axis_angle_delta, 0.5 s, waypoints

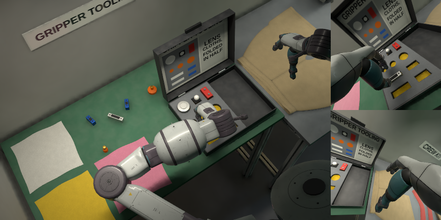R 705 -202 328, 0 0 -100, 100 0 0, 119, tips 21 -14 152, 30 130 154, 6 130 155. L 640 126 99, 1 2 -100, -98 -20 -1, 37, tips 21 -29 153, 30 -87 154, 6 -87 154. Base. Camera -17 433 1490, 48 -10 -87, -27 -96 -4

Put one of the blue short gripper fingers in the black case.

right position: 0.0 0.1 0.0; rotation: -0.98 -0.12 -0.15 0.1
left position: 5.0 12.4 1.3; rotation: -0.04 0.03 -1.00 33.5; gripper: 3.7; thumb: 0.0 0.0 0.0; index: 0.0 0.0 0.0; middle: 0.0 0.0 0.0
base: 0.0 0.0 0.0
